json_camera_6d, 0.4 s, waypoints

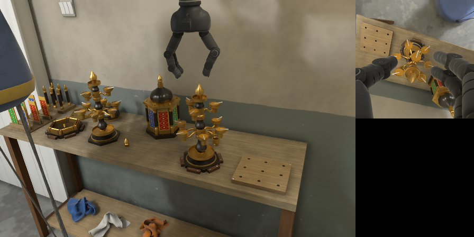R 43 -145 863, 6 90 44, -97 -5 22, 60, tips 0 -42 177, 15 41 178, -15 40 178. Camera 643, -6 -90 -44
{"arm": {"position": [0.043, -0.145, 0.863], "rotation": [-0.218, 0.443, -0.869, -0.974, -0.047, 0.220], "gripper": 0.060, "thumb": [0.000, -0.042, 0.177], "index": [0.015, 0.041, 0.178], "middle": [-0.015, 0.040, 0.178]}}

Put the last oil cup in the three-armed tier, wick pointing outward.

{"done": true}
